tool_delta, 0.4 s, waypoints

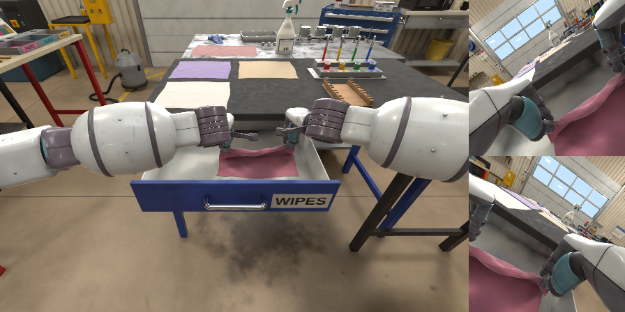R 181 425 584, -1 96 29, 1 -29 96, 0, tips 23 44 153, 31 62 155, 6 58 153. L -29 443 587, 0 96 28, -1 28 -96, 0, tips 22 -43 153, 29 -60 154, 7 -57 152. Base. Head 0 40. Camera 1236, 0 64 77, 100 0 0

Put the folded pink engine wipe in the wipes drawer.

R498467508527499500500t503530488i498479490m501494496 L501523489474500500500t503469488i500519491m500504498 B500500500 E499500
